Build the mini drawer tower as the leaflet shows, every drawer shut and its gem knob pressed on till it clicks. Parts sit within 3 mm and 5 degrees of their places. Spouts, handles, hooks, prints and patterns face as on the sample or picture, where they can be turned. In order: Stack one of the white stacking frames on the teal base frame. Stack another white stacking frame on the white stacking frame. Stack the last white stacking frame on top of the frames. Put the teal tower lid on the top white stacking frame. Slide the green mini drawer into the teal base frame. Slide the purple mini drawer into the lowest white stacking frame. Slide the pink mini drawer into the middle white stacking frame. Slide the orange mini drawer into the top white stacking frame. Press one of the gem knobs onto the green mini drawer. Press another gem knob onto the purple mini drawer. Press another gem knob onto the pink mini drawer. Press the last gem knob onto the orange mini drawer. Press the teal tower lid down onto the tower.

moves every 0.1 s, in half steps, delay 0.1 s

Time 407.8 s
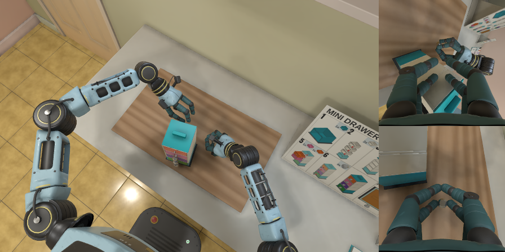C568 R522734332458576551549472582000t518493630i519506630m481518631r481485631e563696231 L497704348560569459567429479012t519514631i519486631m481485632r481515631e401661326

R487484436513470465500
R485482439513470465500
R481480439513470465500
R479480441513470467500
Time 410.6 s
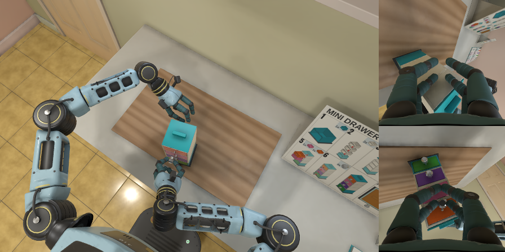C568 R481709302497568574410466528000t518493630i519506630m481518631r481485631e558677247 L497704348560569459567429478012t519514631i519486631m481485632r481515631e401661326

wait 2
R506490500 L497498488
R510482504 L495498480502502500500
R512480507 L493498476
R510486510 L495498480
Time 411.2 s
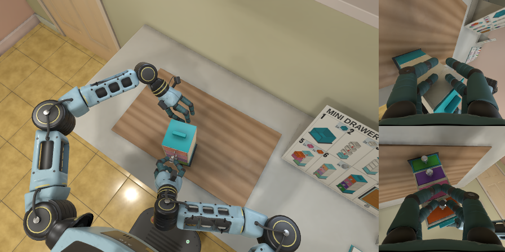C568 R482708302497568574410465528000t518493630i519506630m481518631r481485631e558676247 L497704346560569459567429478012t519514631i519486631m481485632r481515631e400661326

R508492510 L497498486
R504496510
R504498510
R504498508 Lm500501499
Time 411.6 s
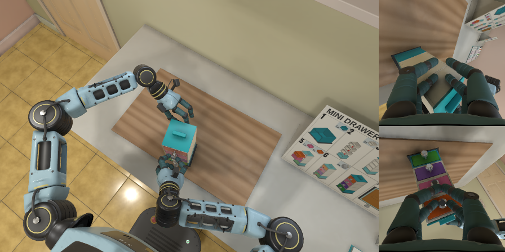C568 R483706305497568574410465528000t518493630i519506630m481518631r481485631e559675246 L496704344559570459567429477012t519514631i519486631m481485632r481514631e399661326

R504498504
hold
R500500498
Lm500501500
hold
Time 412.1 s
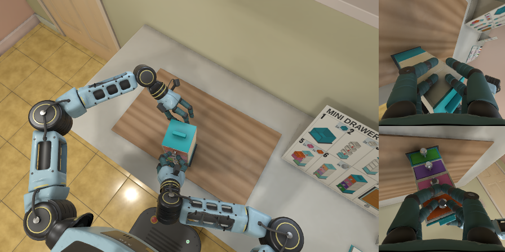C568 R484706306497568574410465528000t518493630i519506630m481518631r481485631e559675246 L496704344559569459567429477012t519514631i519486631m481485631r481514631e399661326

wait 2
Rt500501500i500498499r500504499 Lm500502500
Rt500496500i500504500m500498499r500501499
Rt500490501i500511501m500501500r500497500
Rt500488501i500514501m500502500r500495500
Rm500502500
